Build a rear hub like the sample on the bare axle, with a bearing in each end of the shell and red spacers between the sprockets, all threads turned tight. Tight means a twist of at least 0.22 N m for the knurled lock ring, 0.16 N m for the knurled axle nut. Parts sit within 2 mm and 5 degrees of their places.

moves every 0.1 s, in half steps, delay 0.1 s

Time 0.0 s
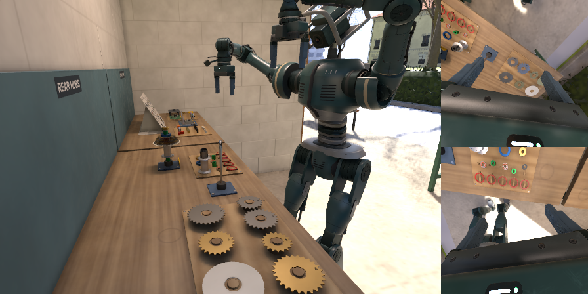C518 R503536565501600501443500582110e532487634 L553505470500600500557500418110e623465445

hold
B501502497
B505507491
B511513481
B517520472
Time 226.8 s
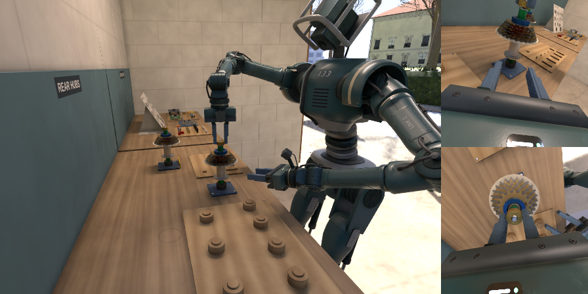C518 R498571477500600499600500509028e514500550 L525592458420516558559500581047e613554372

hold
R498498500500492500511
R498498500500450500500
R500498500500404502500
R502502500500380502500e495516505
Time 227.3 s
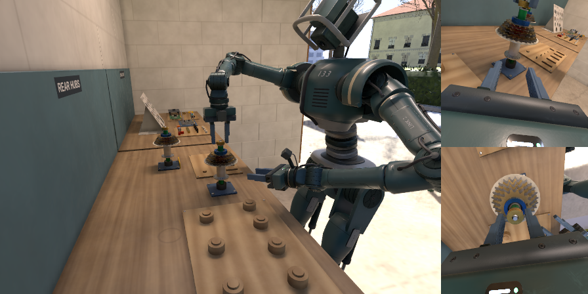C518 R498571477500600499595500532039e513500550 L525592458420516558559500581047e613554372

R502500500500376502500
R500500500500376502500
R500502502502376500500e497516503
R500500502501378502500
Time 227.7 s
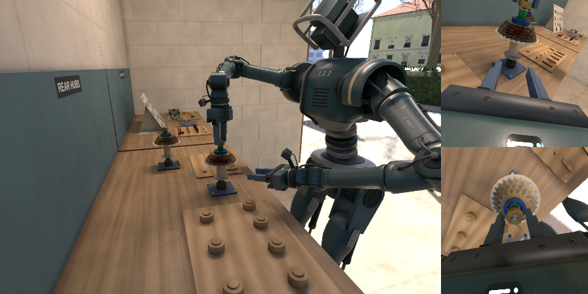C518 R498571477500600499535501594039e512504551 L525593458420516558559500581047e613554372

R500500500500378502500
R500500500500376500500e498512501
R500500500500376500500
R500500500500376502500
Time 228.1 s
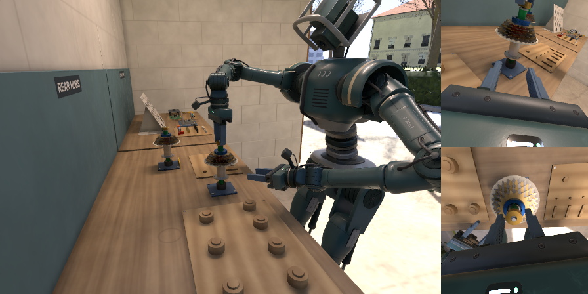C518 R498571478501600500449501586039e512507551 L525593458420516558559500581047e613554372

R500500500500378502500e498510501
R500500500500376502500
R500500500500376502500
R500502500500376502500e499508498
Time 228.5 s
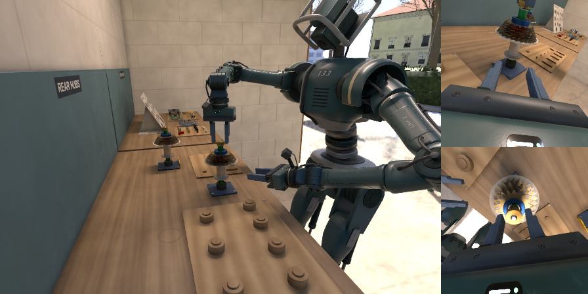C518 R498571477501600499401501514039e511510552 L525592458420516558559500581047e613554372

R500500500500376502500
R500500500500376502500
R500500500500378502500e499508498
R500500500500378502500
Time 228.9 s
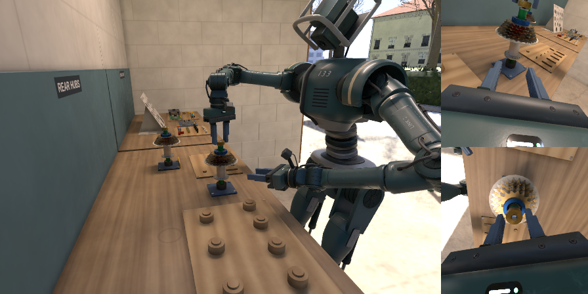C518 R498571477501600499427500432039e511512552 L525593458420516558559500581047e613554372

R500500500500376502500
R500500500500376502500e500504502
R500500500500378502500
R500500500500376502500
